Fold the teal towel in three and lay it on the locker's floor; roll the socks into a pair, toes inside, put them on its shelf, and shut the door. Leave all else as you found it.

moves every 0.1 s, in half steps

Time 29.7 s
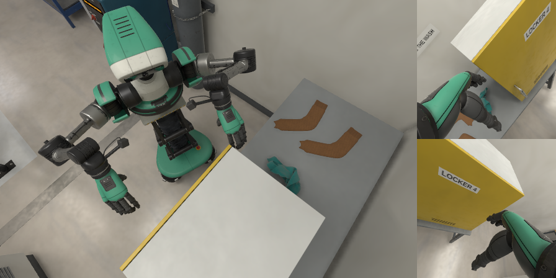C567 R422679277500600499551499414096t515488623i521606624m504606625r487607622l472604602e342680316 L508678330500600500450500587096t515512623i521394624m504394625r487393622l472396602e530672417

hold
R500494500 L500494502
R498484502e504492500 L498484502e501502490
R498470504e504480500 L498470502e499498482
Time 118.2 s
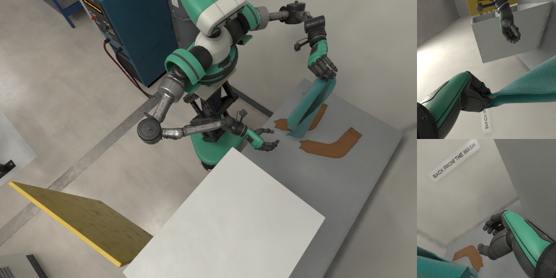C567 R563712343590534527529500404034t515522624i521572625m504571625r488572622l473575609e430685338 L608664386562540432569514571000t514459624i522448626m503451626r488453622l472451610e603684509

hold
hold
hold
hold
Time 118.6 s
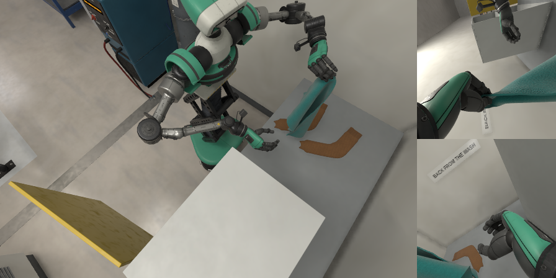C567 R563712343590534527529500404034t515522624i521572625m504571625r488572622l473575609e430685338 L608664386562540432569514571000t514459624i522448626m503451626r488453622l472451610e603684509

hold
hold
hold
hold
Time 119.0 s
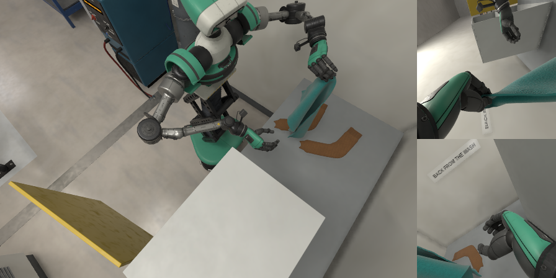C567 R563712343590534527529500404034t515522624i521572625m504571625r488572622l473575609e430685338 L608664386562540432569514571000t514459624i522448626m503451626r488453622l472451610e603684509

hold
hold
hold
hold
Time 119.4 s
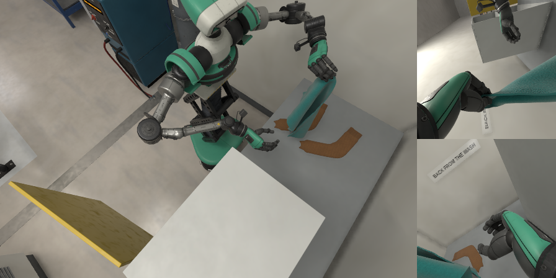C567 R563712343590534527529500404034t515522624i521572625m504571625r488572622l473575609e430685338 L608664386562540432569514571000t514459624i522448626m503451626r488453622l472451610e603684509

hold
hold
hold
hold
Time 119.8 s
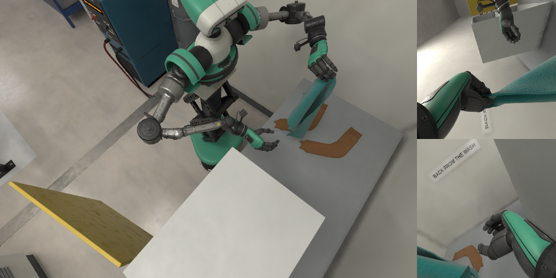C567 R563712343590534527529500404034t515522624i521572625m504571625r488572622l473575609e430685338 L608664386562540432569514571000t514459624i522448626m503451626r488453622l472451610e603684509

hold
hold
hold
hold
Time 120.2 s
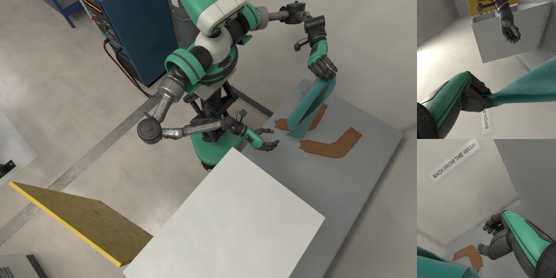C567 R563712343590534527529500404034t515522624i521572625m504571625r488572622l473575609e430685338 L608664386562540432569514571000t514459624i522448626m503451626r488453622l472451610e603684509

hold
hold
hold
hold
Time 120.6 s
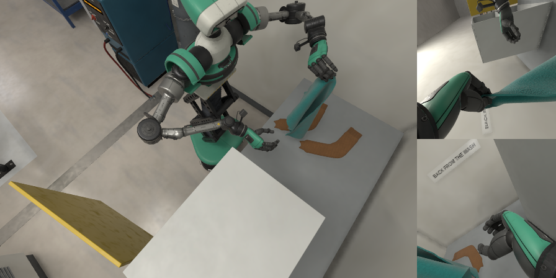C567 R563712343590534527529500404034t515522624i521572625m504571625r488572622l473575609e430685338 L608664386562540432569514571000t514459624i522448626m503451626r488453622l472451610e603684509

hold
hold
hold
hold
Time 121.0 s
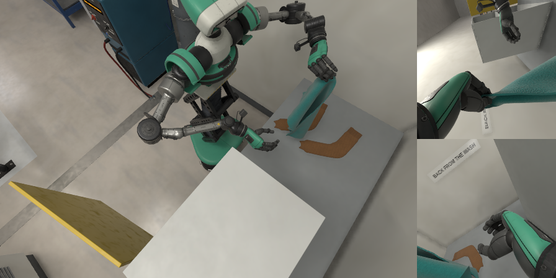C567 R563712343590534527529500404034t515522624i521572625m504571625r488572622l473575609e430685338 L608664386562540432569514571000t514459624i522448626m503451626r488453622l472451610e603684509

hold
hold
hold
hold
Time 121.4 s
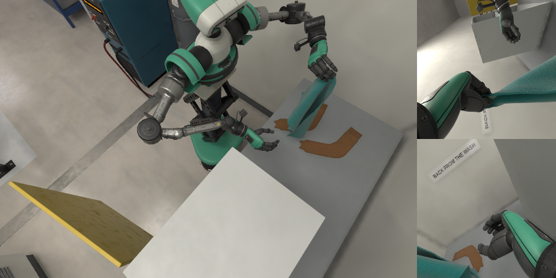C567 R563712343590534527529500404034t515522624i521572625m504571625r488572622l473575609e430685338 L608664386562540432569514571000t514459624i522448626m503451626r488453622l472451610e603684509

hold
hold
hold
hold
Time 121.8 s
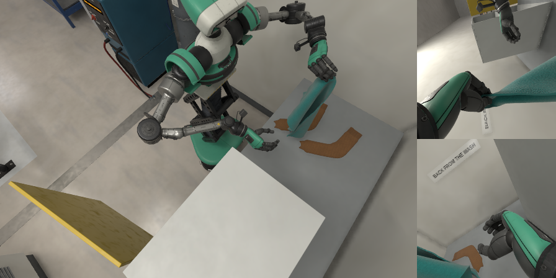C567 R563712343590534527529500404034t515522624i521572625m504571625r488572622l473575609e430685338 L608664386562540432569514571000t514459624i522448626m503451626r488453622l472451610e603684509

hold
hold
hold
hold
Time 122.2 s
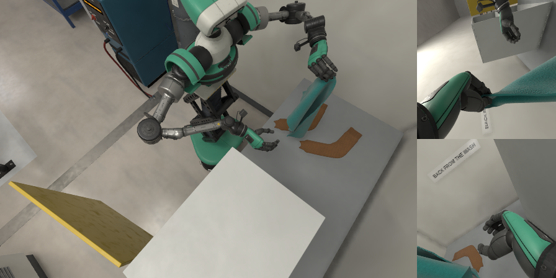C567 R563712343590534527529500404034t515522624i521572625m504571625r488572622l473575609e430685338 L608664386562540432569514571000t514459624i522448626m503451626r488453622l472451610e603684509

hold
R500500502500502500500 L500498498500496500500
R502500506500506498500t500499500m500501500r500501500e510498495 L502498494500488500500
R507502511500510498500 L503496488500480500500
R509502515500514498500 L505496484500472498500
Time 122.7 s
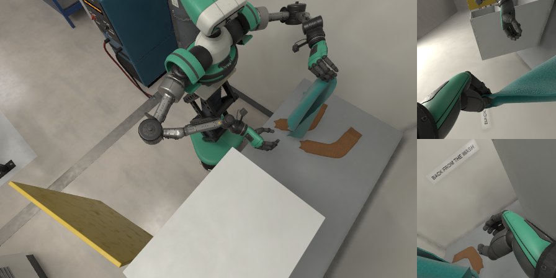C567 R563712344591533524526499403035t515522624i521572625m504572625r488573622l473575609e432685337 L609664385567540437563514576000t514459624i522448626m503451626r488453622l472451610e603684507

R512506519502516498500 L506496479500466500500
R512506519502518496500t500499500i500501500l500501500 L506494477500462500500
R512506521500518496500 L508492475500462500500e511490437
R512504521500518498500 L508492477500462498500
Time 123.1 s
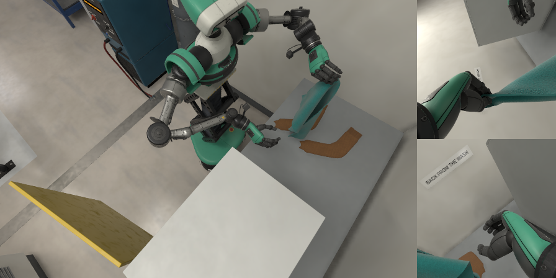C567 R565713347594531515515500401036t515521624i521572625m504572625r488573622l473575609e440688335 L610663381579540453545514588000t514458624i522449626m503451626r488453622l472451610e605683495

R512504521500518498500 L508494477500462498500
R512502521500518496500e550532498 L506492477500460500500
R512504521500518496500e550538502 L508494477500460500500
R512504521500518496500e552540504 L508494477500462498500
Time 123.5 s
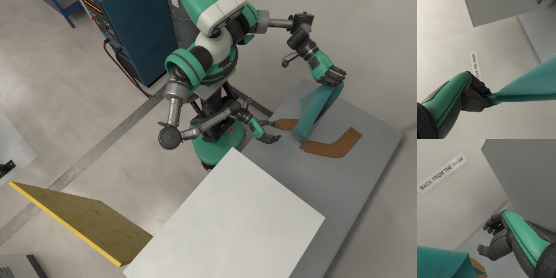C567 R568714351596529501501499400037t515521624i521573625m504572625r488573622l473576609e450695334 L613662377589540479517515597000t514458624i522449626m503451626r488453622l472451610e605680481

R514504523500520498500e559542505 L510498477500462498500m503515491
R514502529500520498500e565546511 L510496475500462498500
R517496533500520498500e570550518 L510496475500462500500
R517496537500520500500e570556526 L510500475500462500500
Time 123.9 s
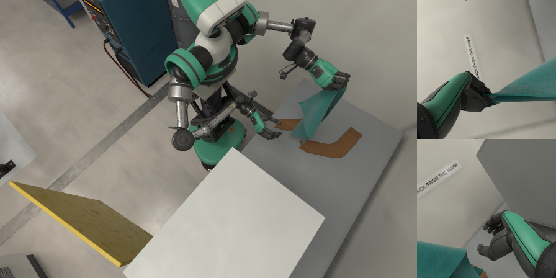C567 R571714356595528488487500401037t515521624i521573625m504572625r488573622l473576609e463704336 L615661373592540503491515598000t514457624i522449626m503451627r488453622l472451610e602676466

R517492539500522500500e573558532 L512498477500462500500
R515492539500522500500e574558542 L512498477500462498500
R517494541500522498500e572556548 L512498477502462498500
R517494541500520498500e568552553 L512498475500462500500
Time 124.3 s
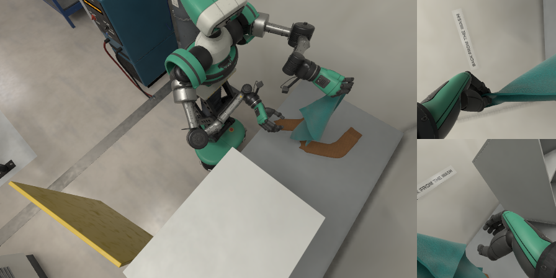C567 R574713363592528473472500404037t515521624i521573625m504572625r488573622l473576609e477715344 L618661369588539528464514592000t514457624i522448626m503450627r488453622l472451610e596672452

R517492541500520500500e567546559 L512498475500462500500t507458473
R517492539500520500500e560552569 L512500477500462500500
R517490539500520498500e545566589 L512498479500466498500
R515496535500518498500e532570598 L513500481500468498500
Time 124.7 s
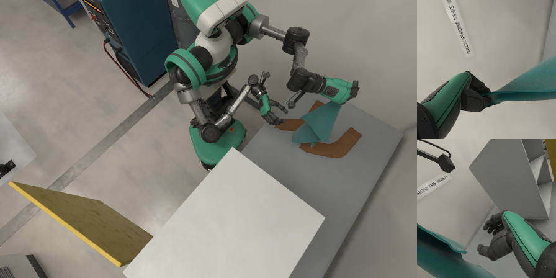C567 R577711371588528461459500409037t515521624i521573625m504572625r488573622l473576609e489727358 L620661365577540550441514580000t514456624i522448626m503450627r488453622l472451610e586668439

R510496527498514500500e521550581 L509498485500476498500
R507496517498510500500e514528553 L505498490500484500500
Re508512525
L502500498500498500500e496494500
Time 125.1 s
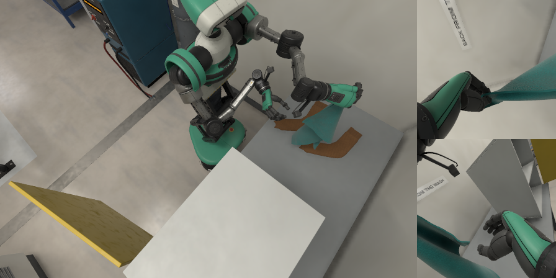C567 R579711374584528454452500412037t515521624i521573625m504572625r488573622l473576609e493734370 L621661363570540560431514571000t514456624i522448626m503450627r488453622l472451610e579666433

R500500500
hold
hold
hold
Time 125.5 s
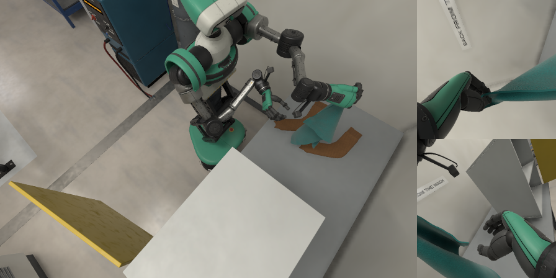C567 R579711374584528454452500412037t515521624i521573625m504572625r488573622l473576609e492734370 L621661363570540560431514571000t514456624i522448626m503450627r488453622l472451610e579665433

R500498500
R500498502
R500498502
hold
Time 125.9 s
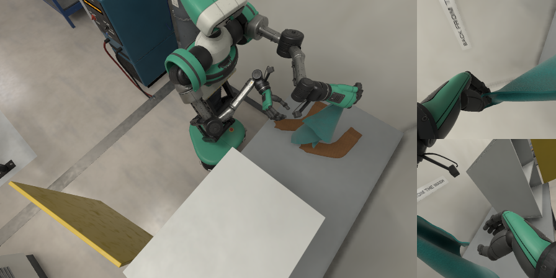C567 R579711374584528454452500412037t515521624i521573625m504572625r488573622l473576609e492734370 L621661363570540559431514571000t514456624i522448626m503450627r488453622l472451610e579665433

hold
hold
hold
hold
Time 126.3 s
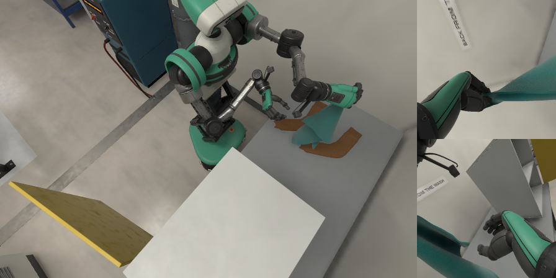C567 R579711374584528454452500412037t515521624i521573625m504572625r488573622l473576609e492734370 L621661363570540559431514571000t514456624i522448626m503450627r488453622l472451610e579665433

hold
hold
hold
hold
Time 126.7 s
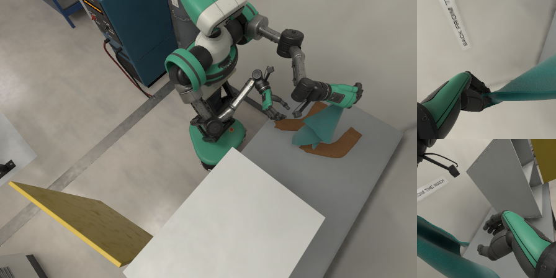C567 R579711374584528454452500412037t515521624i521573625m504572625r488573622l473576609e492734370 L621661363570540559431514571000t514456624i522448626m503450627r488453622l472451610e579665433

hold
hold
hold
hold
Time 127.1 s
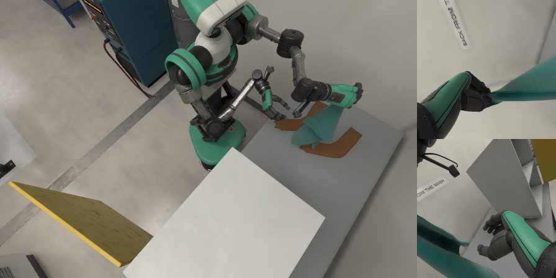C567 R579711374584528454452500412037t515521624i521573625m504572625r488573622l473576609e492734370 L621661363570540559431514571000t514456624i522448626m503450627r488453622l472451610e579665433

hold
hold
hold
hold
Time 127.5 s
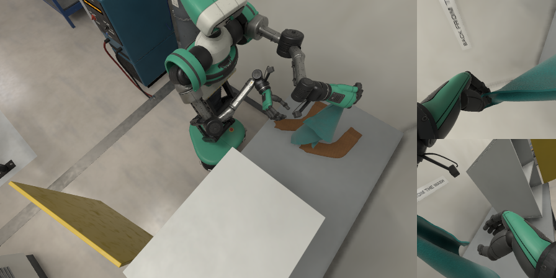C567 R579711374584528454452500412037t515521624i521573625m504572625r488573622l473576609e492734370 L621661363570540559431514571000t514456624i522448626m503450627r488453622l472451610e579665433

hold
hold
hold
hold
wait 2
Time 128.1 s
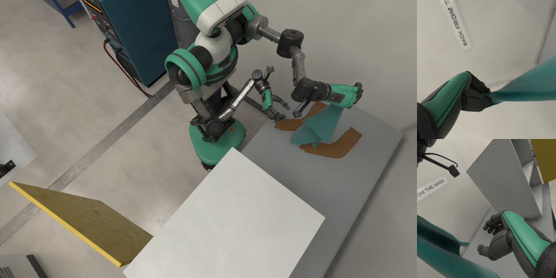C567 R579711374584528454452500412037t515521624i521573625m504572625r488573622l473576609e492734370 L621661363570540559431514571000t514456624i522448626m503450627r488453622l472451610e579665433

hold
hold
hold
hold
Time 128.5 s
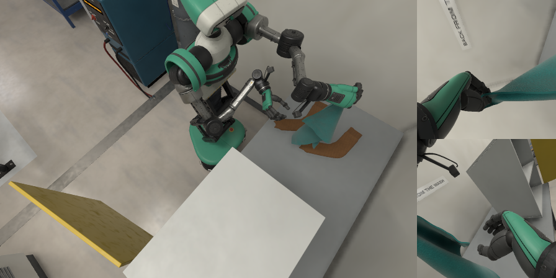C567 R579711374584528454452500412037t515521624i521573625m504572625r488573622l473576609e492734370 L621661363570540559431514571000t514456624i522448626m503450627r488453622l472451610e579665433

hold
hold
hold
hold
R516498495500502500500e507506515
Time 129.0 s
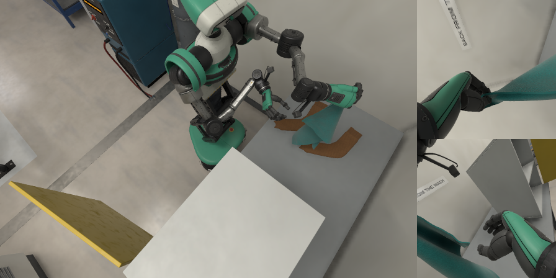C567 R579711374584528454452500412037t515521624i521573625m504572625r488573622l473576609e492734370 L621661363570540559431514571000t514456624i522448626m503450627r488453622l472451610e579665433

R535496489e517510533
R561494483500504500500e528510550
R576494478500506500500e542496545
R580498473
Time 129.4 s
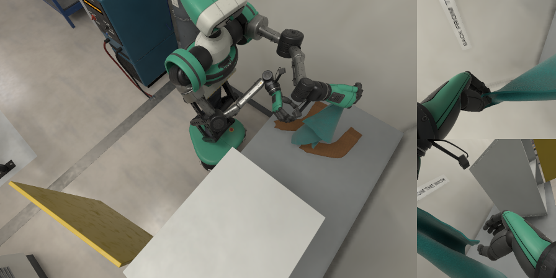C567 R592710370583528451449500414037t515521624i521573625m504572625r488573622l473576609e498735378 L621661363570540559431514571000t514456624i522448626m503450627r488453622l472451610e579665433

R572504470500502498500e542472503
R558510469e533466483
R546512472500500500500e526466478
R532510479e517476485
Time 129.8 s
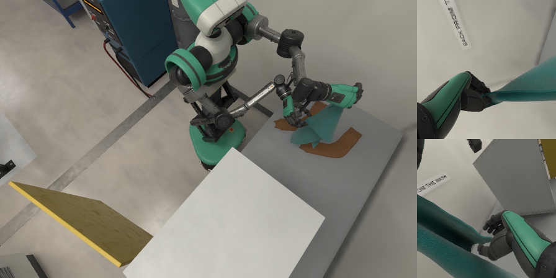C567 R603712364582527450448500414037t515521624i521573625m504572625r488573622l473576609e505729377 L621661363570540559431514571000t514456624i522448626m503450627r488453622l472451610e579665433

R521506488500500500500
R510502495
hold
hold
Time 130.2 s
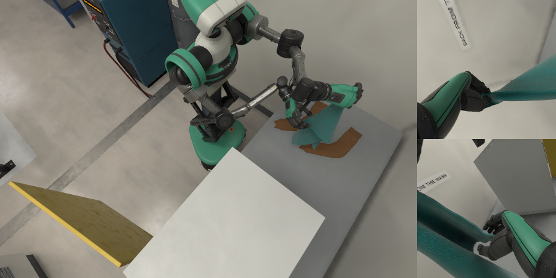C567 R605712363582527450448500414037t515521624i521573625m504572625r488573622l473576609e507727377 L622661363570540559431514571000t514456624i522448626m503450627r488453622l472451610e579665433

hold
hold
hold
hold
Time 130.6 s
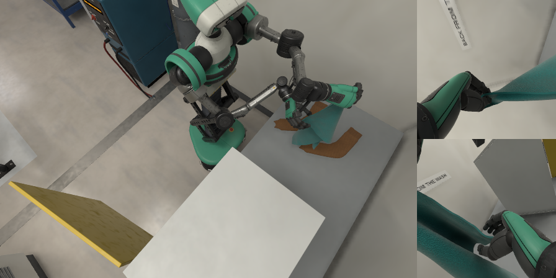C567 R605712363582527450448500414037t515521624i521573625m504572625r488573622l473576609e507727377 L621661363570540559431514571000t514456624i522448626m503450627r488453622l472451610e579665433

hold
hold
hold
hold
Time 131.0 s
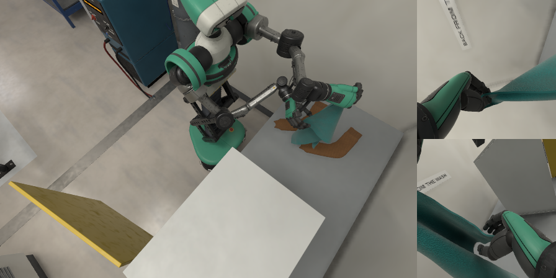C567 R605712363582527450448500414037t515521624i521573625m504572625r488573622l473576609e507727377 L621661363570540559431514571000t514456624i522448626m503450627r488453622l472451610e579665433

hold
hold
hold
hold
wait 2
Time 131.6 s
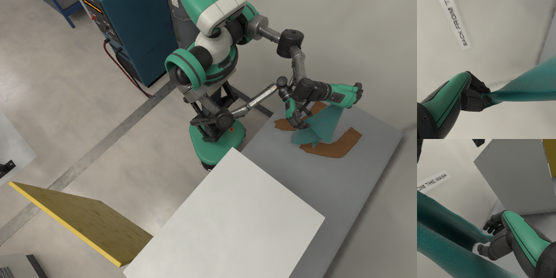C567 R605712363582527450448500414037t515521624i521573625m504572625r488573622l473576609e507727377 L621661363570540559431514571000t514456624i522448626m503450627r488453622l472451610e579665433

hold
hold
hold
hold
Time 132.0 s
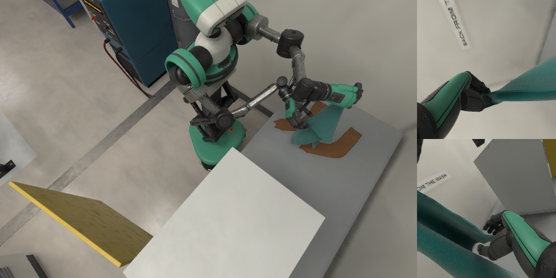C567 R605712363582527450448500414037t515521624i521573625m504572625r488573622l473576609e507727377 L621661363570540559431514571000t514456624i522448626m503450627r488453622l472451610e579665433

hold
hold
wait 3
Rt500501500i500499500m500499500r500499500
Rt500505500i500495500m500495500r500495500l500496500
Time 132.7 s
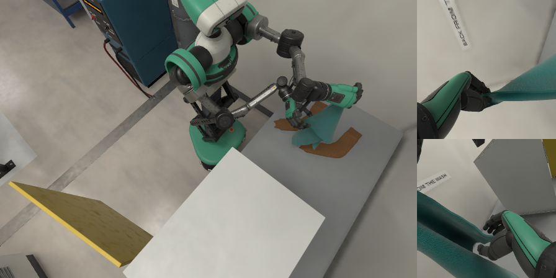C567 R605712363582527450448500414036t515521624i521573625m504572625r488573622l473576609e507727377 L621661363570540559431514571000t514456624i522448626m503450627r488453622l472451610e579665433

hold
Rt500505500i500495500m500495500r500495500l500496500
Rt500504500i500495500m500495500r500495500l500496500
Rt500504500i500495500m500495500r500495500l500495500
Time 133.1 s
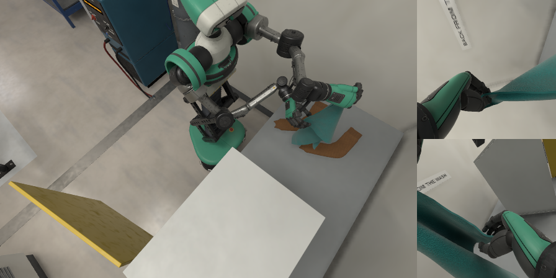C567 R605712363582527450448500414022t515527624i521565625m504565626r488565622l473570609e507727377 L621661363570540559431514571000t514456624i522448626m503450627r488453622l472451610e579665433

Rt500504500i500495500m500495500r500495500l500495500
Rt500504500i500495500m500495500r500495500l500495500
Rt500504500i500495500m500495500r500495500l500495500
Rt500504500i500495500m500494500r500495500l500495500
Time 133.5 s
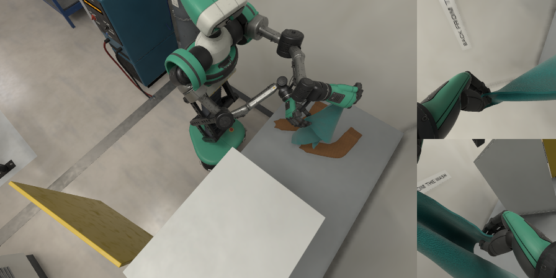C567 R605712363582527450448500414011t515532624i521559625m504559626r488559622l473563609e507727377 L621661363570540559431514571000t514456624i522448626m503450627r488453622l472451610e579665433

Rt500505500i500495500m500494500r500495500l500495500
Rt499505500i500495500m500494500r500495500l500494500
Rt499505500i500494500m500494500r500494500l500494500
Rt500505500i500494500m500494500r500494500l500494500
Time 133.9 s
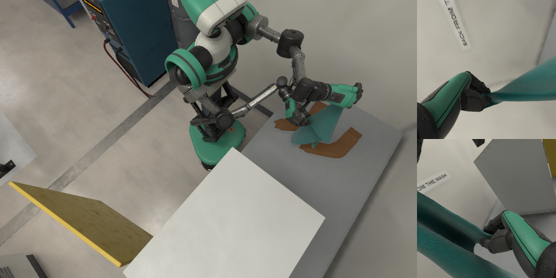C567 R605712363582527450448500414002t515536625i521554626m504552626r488553622l473557610e507727377 L621661363570540559431514571000t514456624i522448626m503450627r488453622l472451610e579665433

Rt500506500i500493499m500494500r500494500l500494500
Rt500508499i500493498l500494500
Rt501517495i499490497m500494497
Rt504534485i497482493m501489494
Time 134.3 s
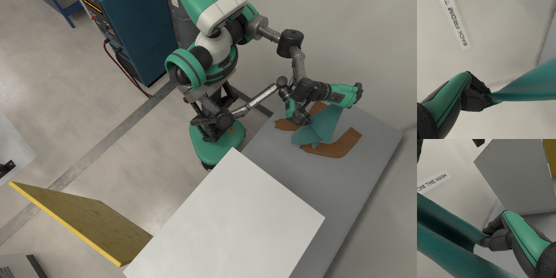C567 R605712363582527450448500414000t514537626i522550626m503549627r488548622l472549610e507727377 L621661363570540559431514571000t514456624i522448626m503450627r488453622l472451610e579665433

Rt507548472i496475487m502485491
Rt508548471i496474486m502485491
Rt508547471
hold
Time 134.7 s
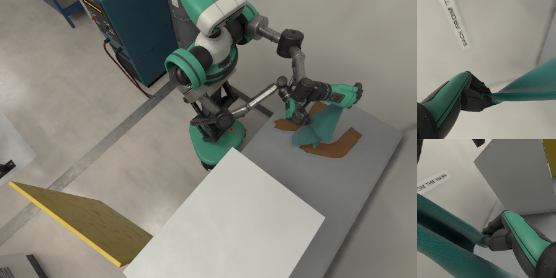C567 R605712363582527450448500414000t514540625i521550626m504549627r488548622l473549610e507727377 L621661363570540559431514571000t514456624i522448626m503450627r488453622l472451610e579665433

hold
hold
hold
hold
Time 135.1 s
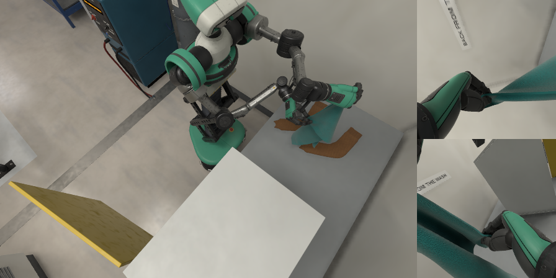C567 R605712363582527450448500414000t514540625i521550626m504549627r488548622l473549610e507727377 L621661363570540559431514571000t514456624i522448626m503450627r488453622l472451610e579665433

hold
hold
hold
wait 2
R498492494498496504500 L500496500498500502500
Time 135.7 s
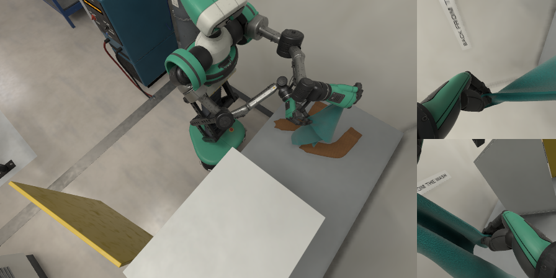C567 R605712363582527450448500414000t514540625i521550626m504549627r488548622l473549610e507727377 L621661363570540559431514571000t514456624i522448626m503450627r488453622l472451610e579665433

R495484486497494508500 L502494500494502504500e502486504
R490470473493488517500 L504488500489502507500
R487460461492484523500 L506486500483504509500e509476511
R484448455488480525500 L508482497479504514500e509474517
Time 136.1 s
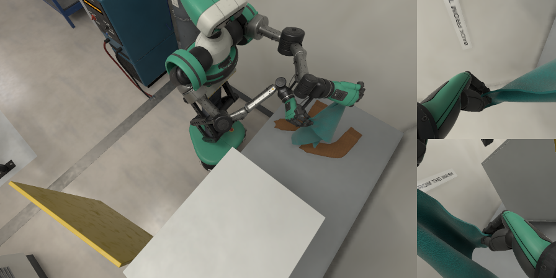C567 R604708359583534456456492411000t514540625i521550626m504549627r488548622l473549610e504726370 L622660363569547555432516571000t514456624i522448626m503450627r488453622l472451610e580662434

R482448451488478527500 L508480497479504514500e507476513
R482448451488478529500 L508482497479504516500
R482448451488478529500 L508484497477506516500
R484444451488478529500 L508482497477506514500
